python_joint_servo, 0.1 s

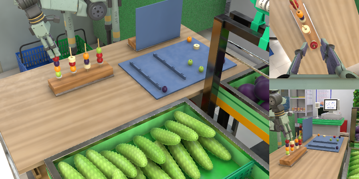R joints 81 107 -70 82 -58 106 -68, 659 -248 209, 5 29 -96, 99 -15 0, 41. Torso joints 588. Base. Camera 1928 -240 934, -76 21 -61, 27 96 -1
arm.servo_j([1.406, 1.871, -1.223, 1.437, -1.005, 1.842, -1.186])
arm.gripper.move(0.041)
torso.move(0.588)
base.move(0.000, 0.000, 0.000)

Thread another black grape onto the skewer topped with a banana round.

arm.servo_j([1.345, 1.913, -1.217, 1.461, -0.971, 1.811, -1.068])
arm.gripper.move(0.036)
